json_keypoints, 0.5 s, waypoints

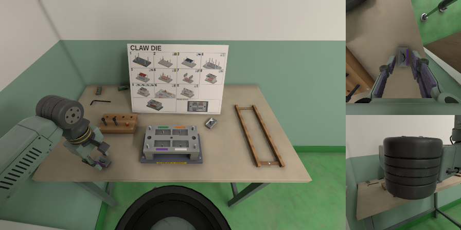R 469 260 39, 0 0 -100, -92 39 0, 38. Base. Head 0 49. Camera 234 0 545, 66 0 -76, 0 -100 0
{"arm": {"points": [469.6, 260.2, 158.8, 496.0, 249.0, 38.7, 442.2, 271.8, 38.9]}, "base": [0.0, 0.0, 0.000], "head": [0.001, 0.856]}

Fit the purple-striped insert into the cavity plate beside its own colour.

{"arm": {"points": [469.8, 259.2, 147.9, 487.1, 251.8, 27.8, 451.7, 266.8, 27.9]}, "base": [0.1, 0.0, 0.000]}
